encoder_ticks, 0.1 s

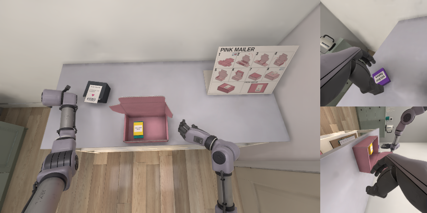R joints -25 1 132 47 -65 -113, 372 -150 900, 77 7 -64, -5 100 4, 40, tips 15 19 124, 23 74 125, 5 74 125, -13 74 121, -34 75 109. L joints 27 21 54 -13 -62 62, 556 564 836, 0 0 -100, -44 -90 0, 69, tips 15 -5 125, 24 -89 125, 5 -89 125, -15 -89 122, -37 -89 109. Torso joints 597. Base. Camera 216 -2 1605, 36 -1 -93, -3 -100 0
1760,2055,3549,2578,1310,758,40,15,19,124,23,74,125,5,74,125,-13,74,121,-34,75,109,2352,2291,2659,1898,1348,2754,69,15,-5,125,24,-89,125,5,-89,125,-15,-89,122,-37,-89,109,597,0,0,2048

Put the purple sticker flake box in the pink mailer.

1760,2056,3549,2578,1310,759,39,15,19,124,23,74,125,5,74,125,-13,75,121,-34,74,109,2361,2287,2622,1888,1372,2766,69,15,-5,125,24,-89,125,5,-89,125,-15,-90,122,-37,-89,109,597,0,0,2048
